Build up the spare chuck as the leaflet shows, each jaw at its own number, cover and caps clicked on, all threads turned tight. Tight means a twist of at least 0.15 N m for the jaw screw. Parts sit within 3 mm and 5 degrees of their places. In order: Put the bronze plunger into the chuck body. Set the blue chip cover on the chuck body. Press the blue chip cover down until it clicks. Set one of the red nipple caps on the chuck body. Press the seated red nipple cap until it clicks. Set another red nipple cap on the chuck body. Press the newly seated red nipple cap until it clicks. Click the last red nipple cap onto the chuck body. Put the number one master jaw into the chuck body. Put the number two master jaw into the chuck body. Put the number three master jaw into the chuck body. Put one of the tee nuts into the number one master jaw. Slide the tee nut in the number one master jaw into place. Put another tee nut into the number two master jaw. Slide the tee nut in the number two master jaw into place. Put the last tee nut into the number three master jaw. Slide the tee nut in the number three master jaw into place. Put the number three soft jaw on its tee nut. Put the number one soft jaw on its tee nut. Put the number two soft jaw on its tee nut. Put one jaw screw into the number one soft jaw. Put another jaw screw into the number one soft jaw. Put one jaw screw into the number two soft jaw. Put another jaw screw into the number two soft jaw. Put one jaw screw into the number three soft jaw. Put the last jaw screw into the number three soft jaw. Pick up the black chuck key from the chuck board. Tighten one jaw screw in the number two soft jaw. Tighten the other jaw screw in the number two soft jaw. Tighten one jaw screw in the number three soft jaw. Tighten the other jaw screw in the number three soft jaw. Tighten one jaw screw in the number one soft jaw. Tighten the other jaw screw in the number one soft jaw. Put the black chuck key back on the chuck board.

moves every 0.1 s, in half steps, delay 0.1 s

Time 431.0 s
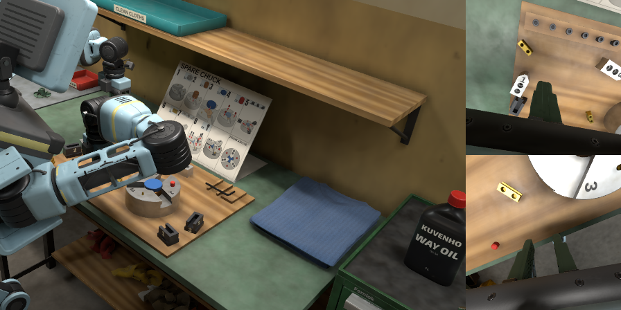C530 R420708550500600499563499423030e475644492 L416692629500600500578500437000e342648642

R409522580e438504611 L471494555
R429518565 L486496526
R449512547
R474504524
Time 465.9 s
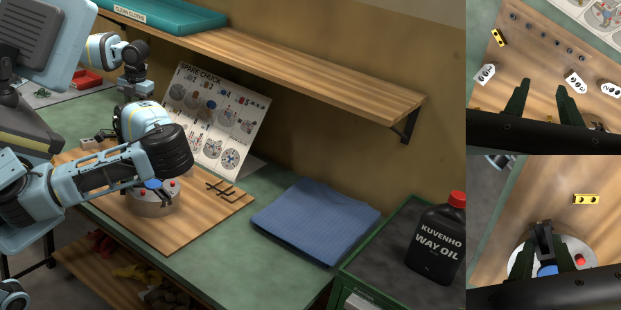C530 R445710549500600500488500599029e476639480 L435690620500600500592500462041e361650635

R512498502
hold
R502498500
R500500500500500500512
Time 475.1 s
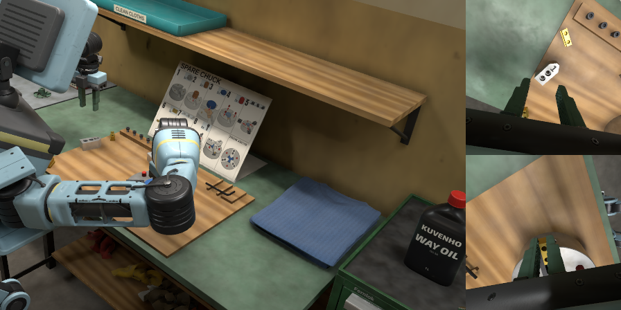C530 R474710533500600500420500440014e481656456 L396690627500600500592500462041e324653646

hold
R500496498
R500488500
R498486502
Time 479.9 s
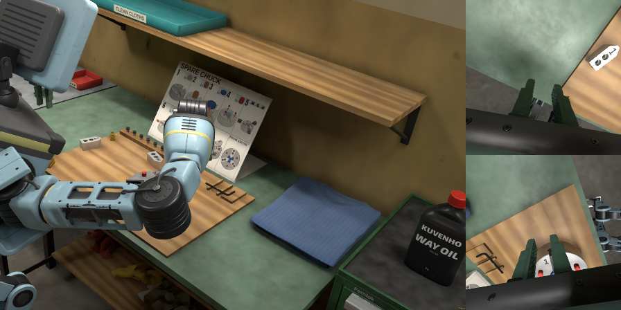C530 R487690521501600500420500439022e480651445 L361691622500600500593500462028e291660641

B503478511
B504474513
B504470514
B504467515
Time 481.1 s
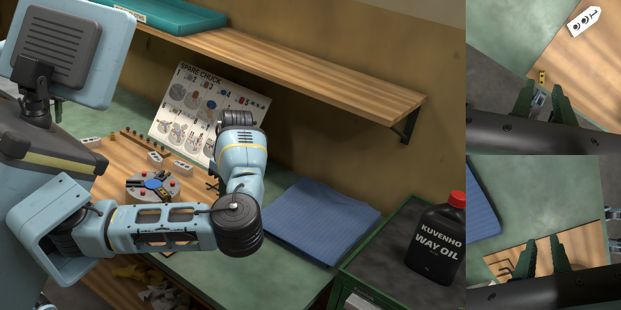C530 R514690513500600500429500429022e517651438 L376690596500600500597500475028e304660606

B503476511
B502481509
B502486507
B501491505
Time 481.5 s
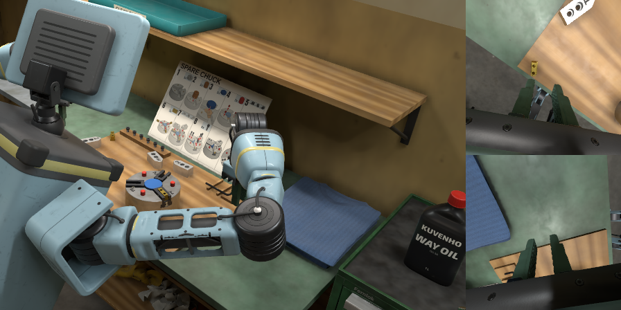C530 R522690512500600500432500427022e527651436 L381690590500600500598500478028e308660597

B500495502
hold
hold
hold
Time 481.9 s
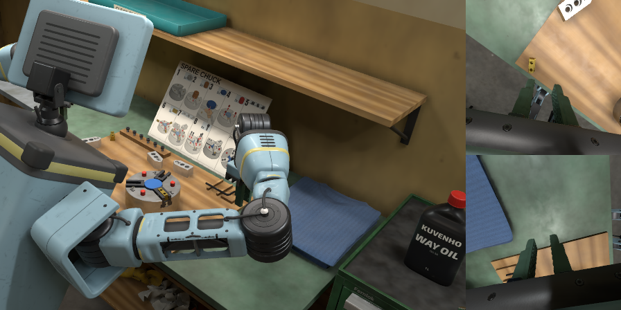C530 R523690512500600500432500426022e529651436 L382690588500600500598500479028e309660595

hold
hold
L492524502500494500500
L480552506500490500500
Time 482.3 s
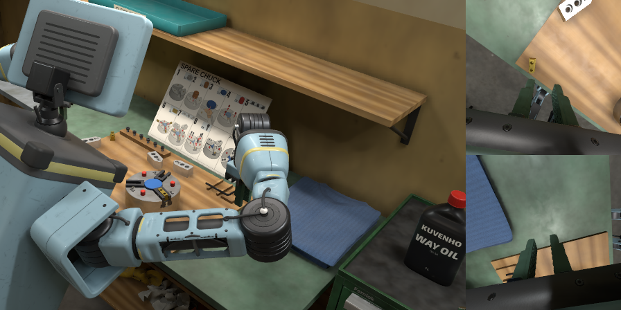C530 R523690512500600500432500426022e529651436 L381690588500600500598500479028e309660595

L472572509500486500500
L470578511500484500500
L476564508500486500500
L484544504500490498500
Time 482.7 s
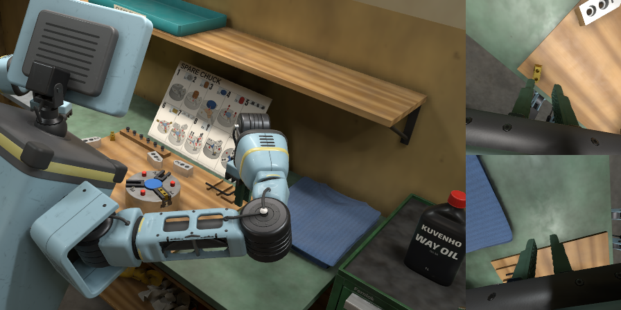C530 R523690512500600500432500426022e529651436 L376705590499600500599500489028e301665590

L492522502
L498506502502498500500
hold
hold
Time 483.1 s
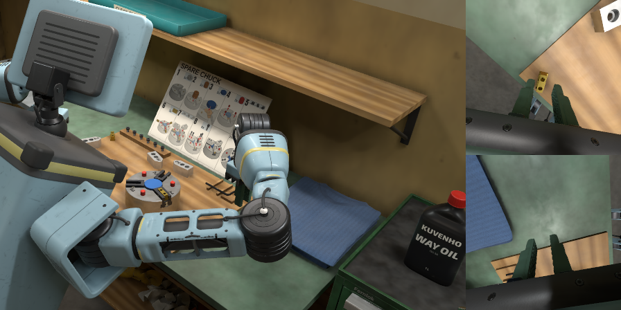C530 R523690512500600500432500426022e529651436 L374711591500600500600500494028e298667588

L500528500498502500500
L500554500498506500500
L498556500
L500544500
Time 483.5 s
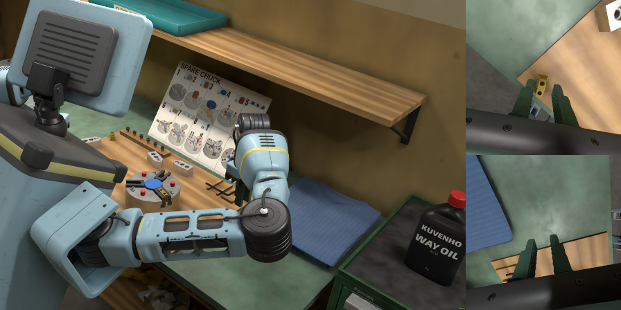C530 R523690512500600500432500426022e529651436 L374717591500600499600500492028e298668588

L500526500
hold
hold
L500498500500500500472
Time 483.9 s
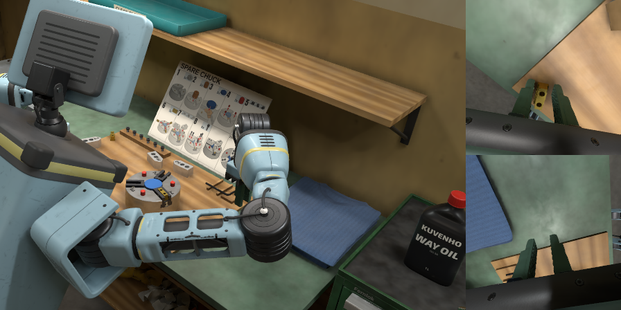C530 R523690512500600500432500426022e529651436 L374723591500600500600500491028e297669587

hold
L500500500
hold
hold
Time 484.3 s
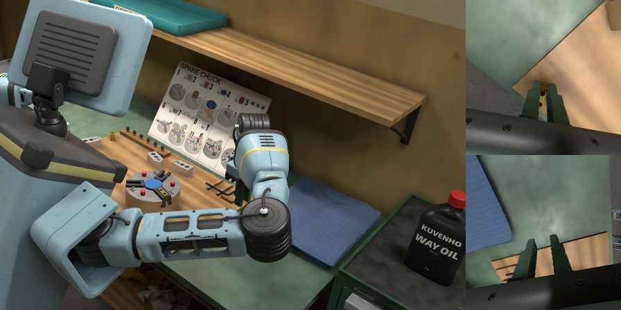C530 R523690512500600500432500426022e529651436 L374722591500600500600500491012e297669587

hold
L500490500
L506478498
L534460495500502500500
L566450493500506500500e567478553
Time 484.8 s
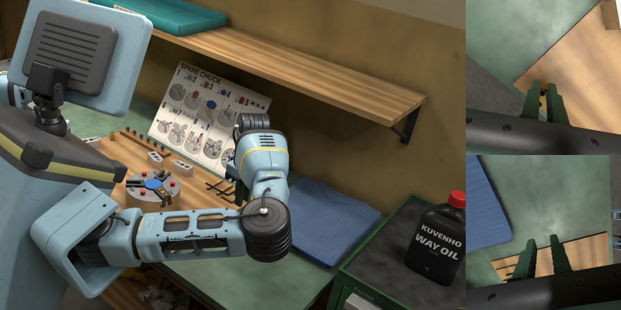C530 R523690512500600500432500426022e529651436 L375719591500600500600500491011e298669588

L598460488500510500500e601472566
L618476484500510500500e625472568
L626484482500510500500e637476559
L626484484500512500500e637478544
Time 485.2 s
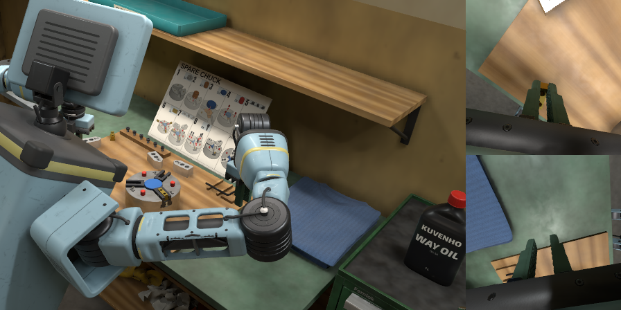C530 R523690512500600500432500426022e529651436 L398711588499600500599500484011e319664601

L626484484500512498500e634480526
L628484482500512498500e634480514
L626484484502512498500e628486504
L626484484502512498500e624486492
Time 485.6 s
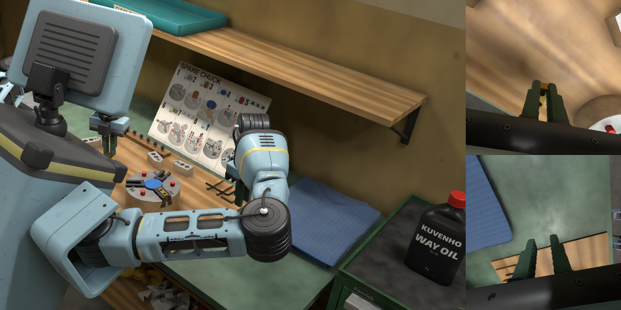C530 R523691512500600500432500426022e529651436 L425708584499600500597501475011e349659607

L626484484500510498500e622488482
L628486484500510500500e620490472
L628488486502512498500e615490462
L622494486502512498500e613498454
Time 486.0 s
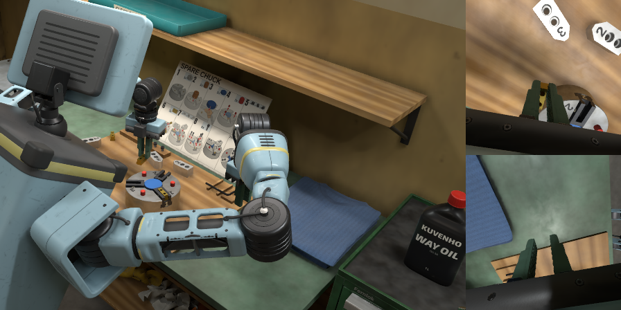C530 R523690512501600500432500426022e529651436 L453704581499600500595501468011e376656603

L598498488500510498500e589498456
L572498493500506498500e563500465
L538500497e532504481
Le510500494
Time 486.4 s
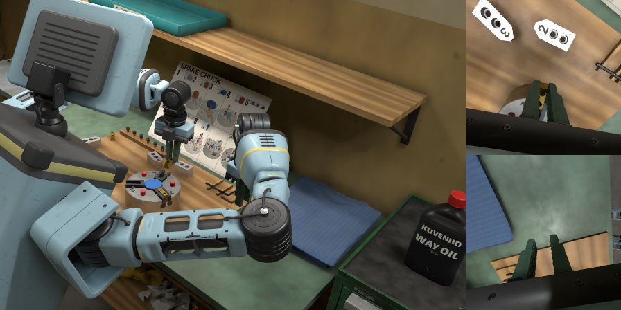C530 R523690512500600500432500426022e529651436 L472704578500600500593500462011e396656594

L500500502
hold
L500500502500502500500
hold
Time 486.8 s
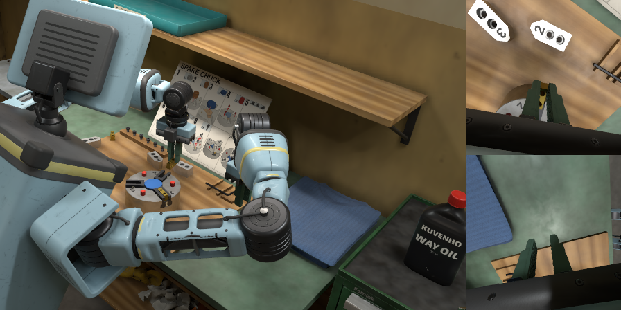C530 R523690512500600500432500426022e529651436 L473704578500600500592500462011e398656593

L498502500
L498506500496502502500
L500510500494502502500
L500512498494502502500
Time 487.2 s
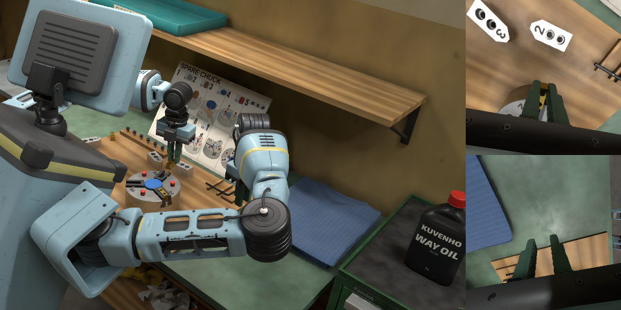C530 R523690512500600500432500426022e529651436 L473705579499600498592500461011e398656593

L500512498496504502500
L500510498496504502500
L500510498496504502500
L500510498496504502500
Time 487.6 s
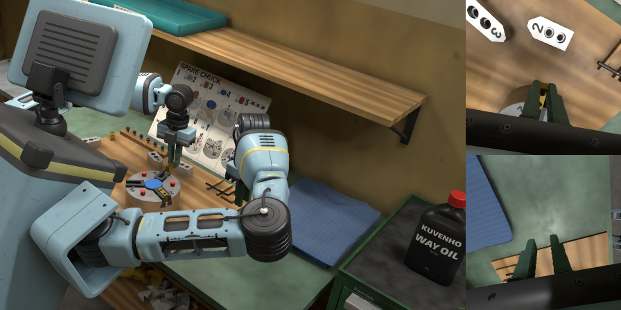C530 R523690512500600500432500426022e529651436 L473707578498600495591500458011e398658593

L500510498496504502500
L500508498496502502500
L500504498
L500500496
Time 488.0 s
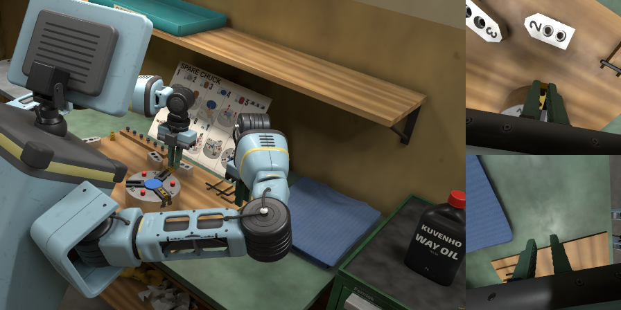C530 R523690512500600500432500426022e529651436 L473709578496600492590500456011e399660593

L498500496
L498500496
hold
L500502498
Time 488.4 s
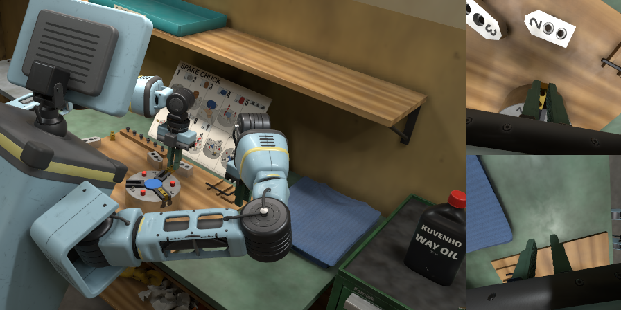C530 R523690512500600500432500426022e529651436 L472710577496600492590500456011e399660593

L502502498
L500502496
L498500494
L496500494504498498500
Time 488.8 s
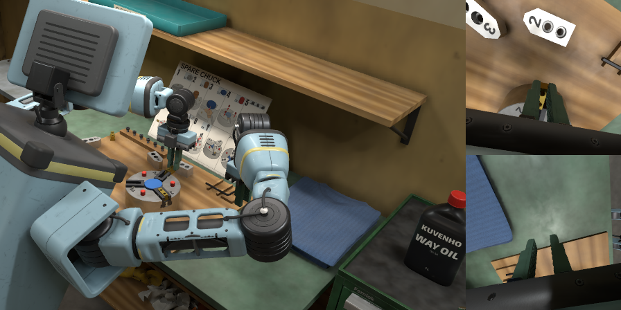C530 R523690512500600500432500426022e529651436 L472710576496600492590500456011e399660593

L496498496508494496500
L494496496508492496500
L494496494508494496500
L496496494508494496500
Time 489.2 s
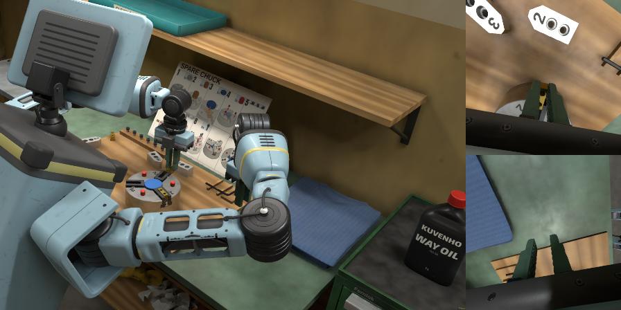C530 R523690512500600500432500426022e529651436 L471709575499600497592500460011e397660594

hold
hold
hold
L498500494
L494500486
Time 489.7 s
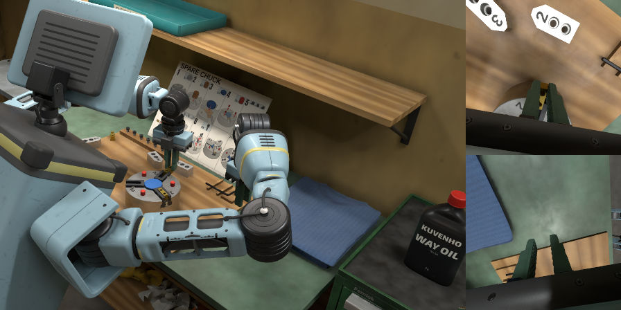C530 R523690512500600500432500426022e529651436 L471709575500600500593500462011e397659595

L494500486
L494500488500500502510
L496500492500500502509
hold
